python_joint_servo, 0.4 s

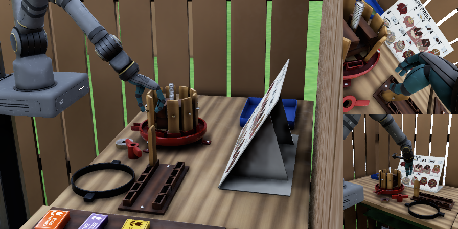R joints 41 30 17 104 41 22 -73, 526 -145 174, 0 1 -100, 98 19 0, 28, tips 13 19 104, 20 59 105, 6 59 105. Torso joints 576. Base. Camera 984 -1471 670, -27 90 -35, 96 27 -4
arm.servo_j([0.708, 0.525, 0.297, 1.822, 0.711, 0.381, -1.282])
arm.gripper.move(0.028)
arm.move_thumb(0.013, 0.019, 0.104)
arm.move_index(0.020, 0.059, 0.105)
arm.move_middle(0.006, 0.059, 0.105)
torso.move(0.576)
base.move(0.000, 0.000, 0.000)

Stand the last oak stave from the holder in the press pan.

arm.servo_j([0.662, 0.643, 0.181, 1.668, 0.682, 0.347, -1.146])
arm.move_middle(0.006, 0.060, 0.105)
